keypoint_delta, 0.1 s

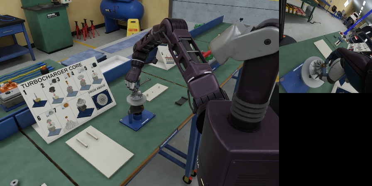R -36 540 865, 0 100 0, -44 0 -90, 5, tips 14 26 91, 15 52 92, 5 37 62, -8 34 55, -18 33 50. Base. Camera 716, -2 54 84, 100 3 0

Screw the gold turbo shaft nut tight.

R500500500498500496502500504t500501499i500498499m500500501r500500500l501500499 B500500500
